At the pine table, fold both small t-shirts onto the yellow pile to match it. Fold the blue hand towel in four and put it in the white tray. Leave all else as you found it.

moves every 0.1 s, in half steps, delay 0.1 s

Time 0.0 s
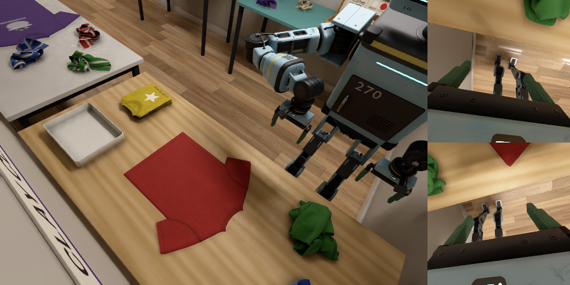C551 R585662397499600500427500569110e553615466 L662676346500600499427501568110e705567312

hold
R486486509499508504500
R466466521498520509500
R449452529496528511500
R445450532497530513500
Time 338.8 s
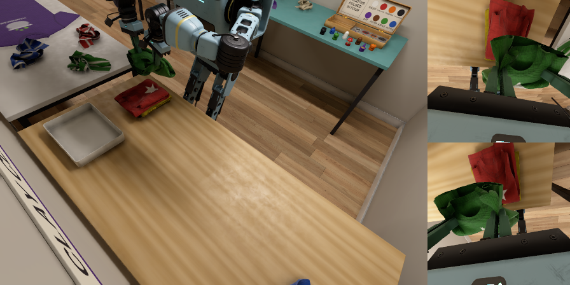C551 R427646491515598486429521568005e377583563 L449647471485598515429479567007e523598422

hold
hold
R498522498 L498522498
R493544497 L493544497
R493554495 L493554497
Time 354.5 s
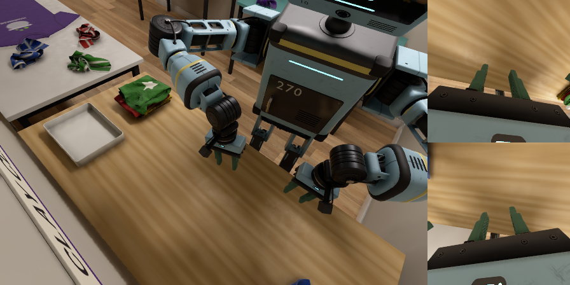C551 R527655348518598490413521545044e474588414 L578655324481598510413479545044e666601311

B506524506
B506523506
B506521506
B505519505
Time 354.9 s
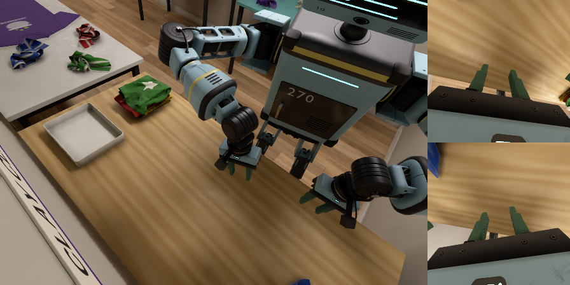C551 R537655340518598490412521543044e482588404 L588655316481598509412479543044e676601305

B504517504
B504516504
B503514504
B503511503
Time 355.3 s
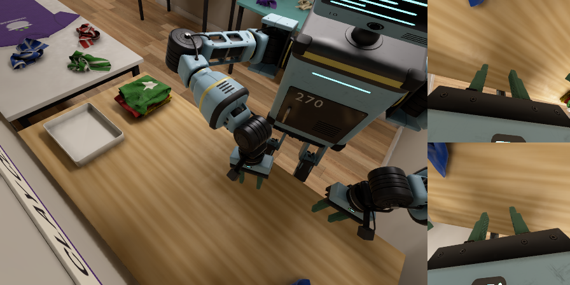C551 R544655334518598490412521542044e488588398 L595655311481598509412479542044e683601301

R500500500 B502509502
B502507502
B501506501
hold
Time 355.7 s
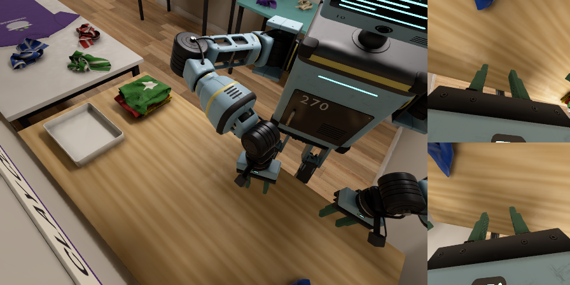C551 R547655331519598491411521542044e490588395 L598655308481598509411479541044e686601299

hold
hold
hold
hold
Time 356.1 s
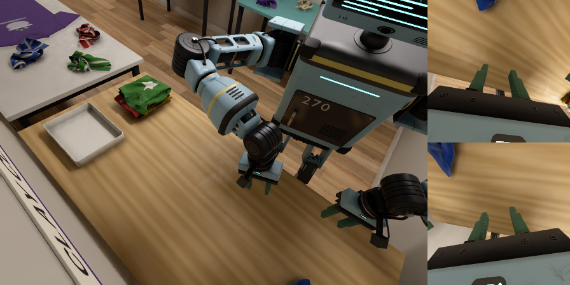C551 R547655331519598491411521542044e491588395 L599655308481598509411479541044e686601299

hold
R501508477489494508497 L498514480492508500497
R499518455480490514496 L496528462484516501496
R501522445477488517500 L495534454480520502500
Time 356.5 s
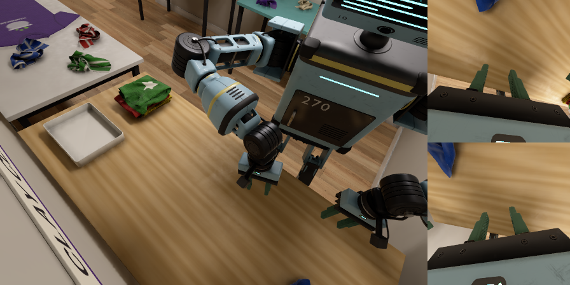C551 R548656327515598486410519538040e492588393 L598657305481598506413481546040e686602299

R501520443477488519500 L496534452478520502500
R501520445475486519500 L494534452478520502500
R499520447475488519496 L495532454480518500496
R499520447475488519500 L495532454480518500500
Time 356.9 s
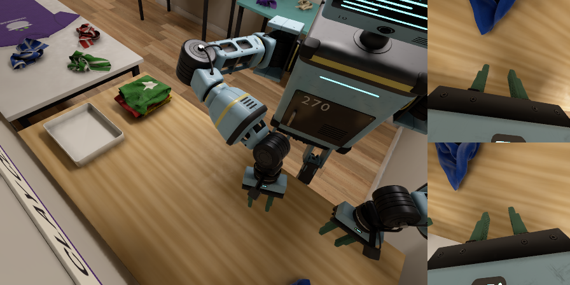C551 R548661315504595470404512526036e496590386 L598665295480598494421488561036e685605299

R501518445475488517500 L495532454480520502500
R501518445477488517500e521506473 L494532452480520502500e498506500
R500518449479488517500 L495530456480518502500
R502510469486492511500 L496518472486510501500
